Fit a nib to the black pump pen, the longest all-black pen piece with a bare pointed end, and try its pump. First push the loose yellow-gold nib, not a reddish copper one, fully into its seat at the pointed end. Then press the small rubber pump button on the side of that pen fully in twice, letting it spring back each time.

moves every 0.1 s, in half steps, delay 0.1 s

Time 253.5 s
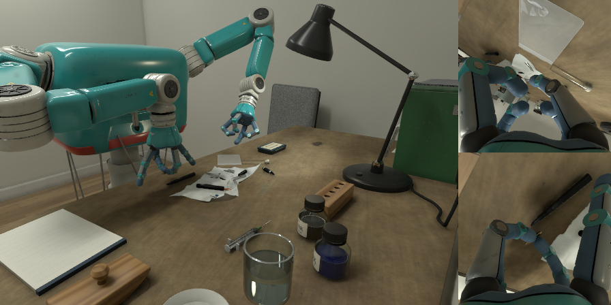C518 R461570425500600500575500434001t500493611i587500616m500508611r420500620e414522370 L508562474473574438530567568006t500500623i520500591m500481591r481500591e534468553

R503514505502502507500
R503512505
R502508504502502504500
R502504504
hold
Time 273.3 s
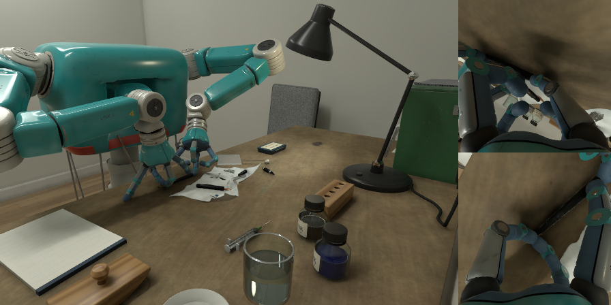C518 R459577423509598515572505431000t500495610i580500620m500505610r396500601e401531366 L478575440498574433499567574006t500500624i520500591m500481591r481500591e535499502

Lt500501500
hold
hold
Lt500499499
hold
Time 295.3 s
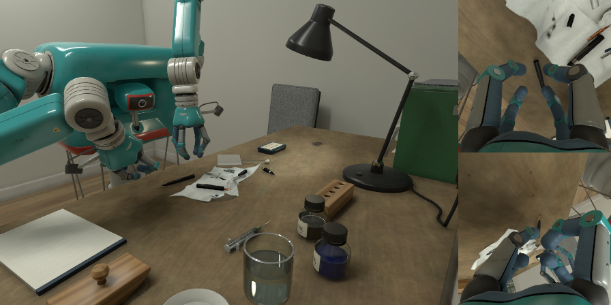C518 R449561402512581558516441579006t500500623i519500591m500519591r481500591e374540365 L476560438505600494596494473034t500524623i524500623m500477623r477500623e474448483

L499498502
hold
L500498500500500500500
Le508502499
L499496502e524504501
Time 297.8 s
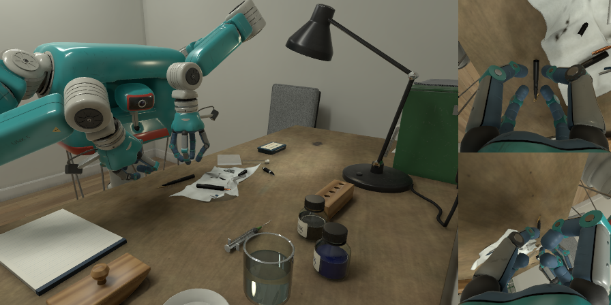C518 R449561402512581558517441579006t500500623i519500591m500519591r481500591e374540364 L475564436501600499599499490024t500519622i519500622m500482622r482500622e514473485

L493524489508500506500t500501501i501500501m500499501r500500501
L495516491505500504500t500496499i494500498m500506498r506500498
L495508496t500504502i507500503m500493503r493500503
Li506500503m500494503
L499498502500500500500t500504502r493500503
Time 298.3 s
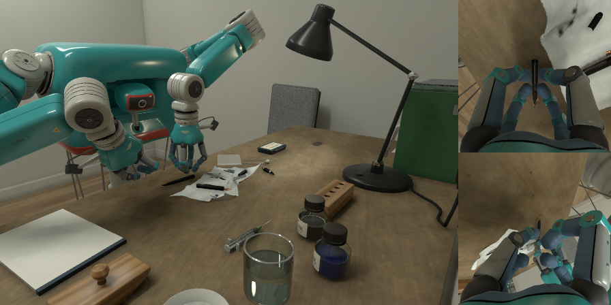C518 R449561402512581558517441579006t500500623i519500591m500519591r481500591e374540364 L474569434497600504599503489019t500517622i515500621m500485621r485500621e514481481

hold
hold
L500504500
L498512499
L498516499
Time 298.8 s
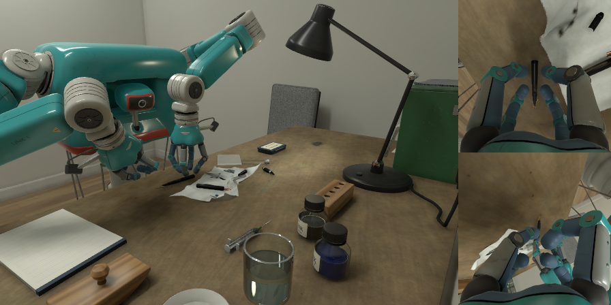C518 R449561402512581558516441579006t500500623i519500591m500519591r481500591e374540364 L474570433497600504599503489027t500520623i520500623m500480623r480500623e514481481

L497514500
L499512502
L499508502
hold
hold
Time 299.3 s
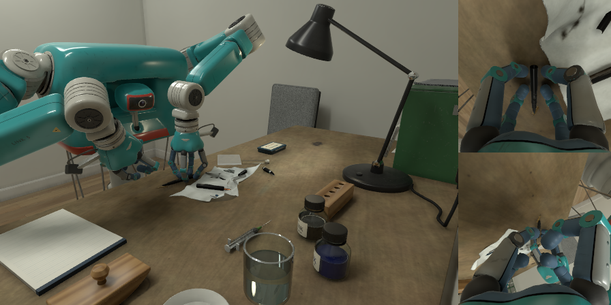C518 R449561402512581558517441579006t500500623i519500591m500519591r481500591e374540364 L474574433497600504599503489027t500520623i520500623m500480623r480500623e514484480

hold
L499498502
L499500502
L498502503
hold
L499500502
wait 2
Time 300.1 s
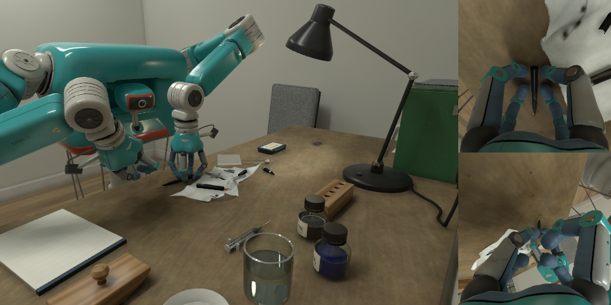C518 R449561402512581558516441579006t500500623i519500591m500519591r481500591e374540364 L474575433497600504599503489027t500520623i520500623m500480623r480500623e513484480

L499498502t500495500i495500500m500505500r505500500
hold
Li494500500m500506500
L499496502t500495500i494500500m500506500r505500500
L499492502t500495500i494500500m500506500r505500500
L500486500t500499500i498500499m500502499r501500500
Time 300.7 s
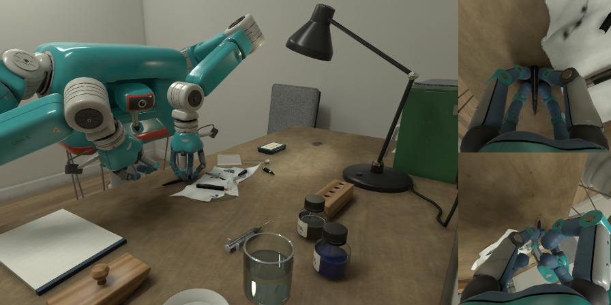C518 R449561402512581558517441579006t500500623i519500591m500519591r481500591e374540364 L474575434497600504599503489017t500515623i516500624m500485624r484500623e513484480

L500480500t500495497i491500495m500509495r508500496
L499478502t500490494i484500490m500516490r515500491
L497478500t500487492i480500488m500519488r519500488
L497482500i482500489
L499488502i484500491m500517490
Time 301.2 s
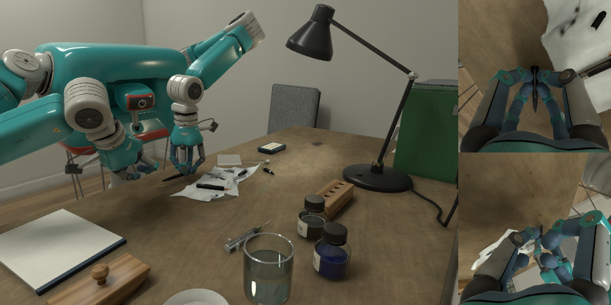C518 R449561402512581558516441579006t500500623i519500591m500519591r481500591e374540364 L474570433497600504599503489009t500511621i511500622m500489622r487500622e514481481

Lt500491495i484500490
hold
hold
R502502507500494500500 L498498519
R508506512500488500500 L497500536
R512510517500484500500 L498502542
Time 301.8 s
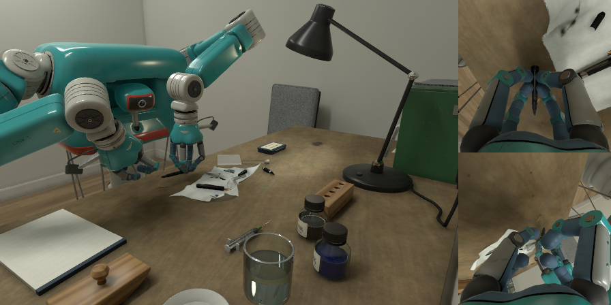C518 R449561402511581558515441579006t500500623i519500591m500519591r481500591e375540365 L474569435497600504599503489009t500511621i511500622m500489622r488500622e514480482

R514514521501478498500 L497502539
R519518525503474500500 L498500534
R522520527502472501500 L497498526
R522520530502470501500 L499498514
R522520530501470498500
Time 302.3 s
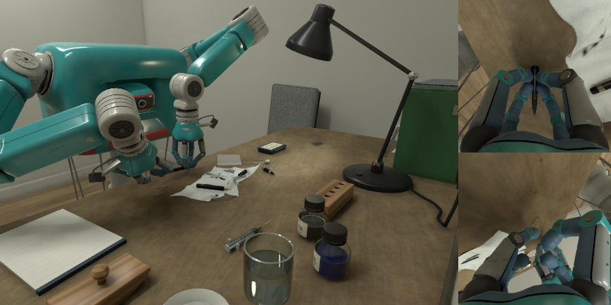C518 R454566408498580560498440580006t500500623i519500591m500519591r481500591e386543367 L473570444497600504599503489009t500511621i511500622m500489622r488500622e517477485

R520518526501474498500e544492509
R517516524501476498500e537482501
R514510518500482500500e530488504
R509508515500488500500e522498507
R505504509500490500500
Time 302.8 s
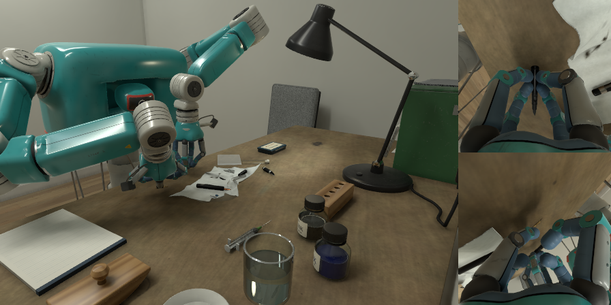C518 R459571414483579559479439576006t500500623i519500591m500519591r481500591e397542369 L473570445497600504599503489009t500511621i511500622m500489622r488500622e517477486

R504502508500494500500
R502500504500496500500
hold
hold
hold
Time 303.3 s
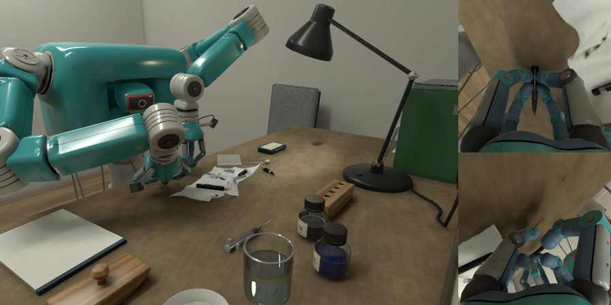C518 R460573416480579558475439575006t500500623i519500591m500519591r481500591e400542371 L473570445497600504599503489009t500511621i511500622m500489622r488500622e517477486

R498504509504500501500
R499508517507498501500
R498510516504498501500
R498508509502498501500 Lt500492496m499517490r518500489
R499506504 Lm499517490
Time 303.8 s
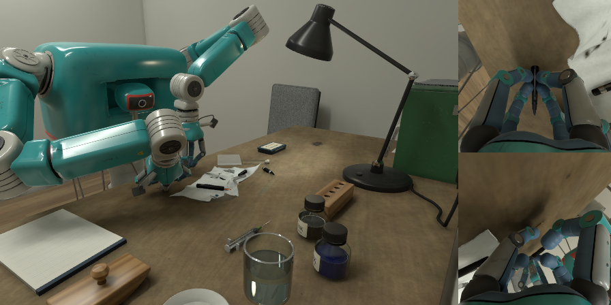C518 R460575418479577561475436572006t500500623i519500591m500519591r481500591e400543372 L473570445497600504599503489009t500511621i511500622m500489622r488500622e517477486

R498504503 Lm499517490
R499502502 Lm499517490
R499502502 Lm499517490
R499500502 Lm498517490
Lm498517490
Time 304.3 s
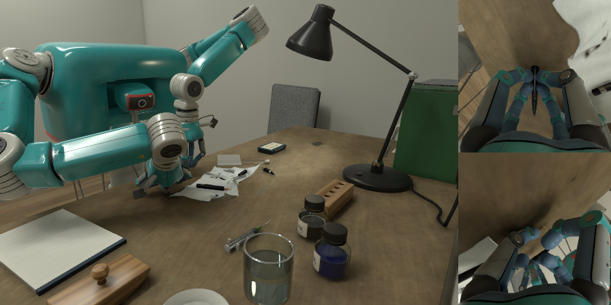C518 R460576419478577561475436572005t500500623i519500591m500519591r481500591e400544372 L473570445497600504599503489009t500511621i511500622m500489622r488500622e517477486

Lm498517490
Lm498517490
Lm498517490
Li484500491m498517490
R499500502t500499501 Lm498517490
Lm498517490
Lm498517490
Lm498517490
Lm498516490
Lm498516490
Rt500497502 Lm498516490
Lm498516490
R498498503 Lm498516490
Lm498516490
R496498505t500496502 Lm498516490
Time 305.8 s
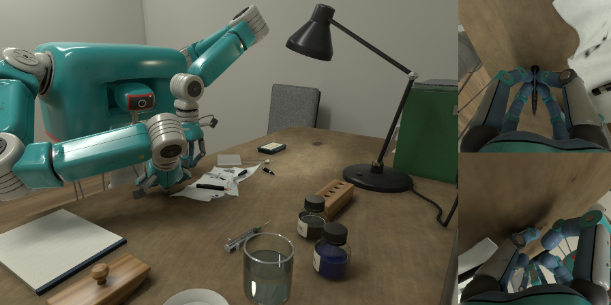C518 R459576419478577561474436572004t500501623i519500591m500519591r481500591e400544372 L473570445497600504599503489009t500511621i511500622m500489622r488500622e517477486

R496496505 Lm498516490
R498496506 Lm498516490r518500488
Lm497516490
R499498504 Lm497516490
R498496506 Lm497516490
